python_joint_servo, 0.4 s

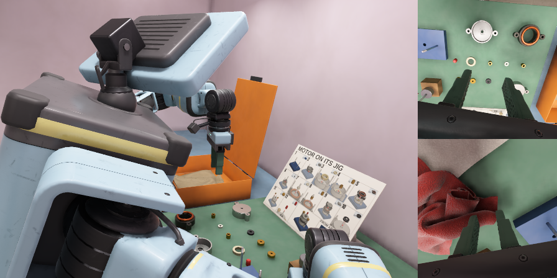R joints 88 44 -86 107 72 -75 -1, 463 -168 81, 7 14 -99, -91 42 0, 27. L joints 127 52 -93 124 105 -93 63, 386 212 304, 0 0 -100, 16 99 0, 49. Torso joints 462. Base. Camera 31 -568 642, 37 89 -28, 93 -37 5
right.servo_j([1.536, 0.759, -1.500, 1.868, 1.255, -1.309, -0.021])
right.gripper.move(0.027)
left.servo_j([2.219, 0.899, -1.625, 2.157, 1.831, -1.623, 1.098])
left.gripper.move(0.049)
torso.move(0.462)
base.move(0.000, 0.000, 0.000)

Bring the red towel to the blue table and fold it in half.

right.servo_j([1.551, 0.692, -1.538, 1.839, 1.245, -1.415, 0.034])
right.gripper.move(0.018)
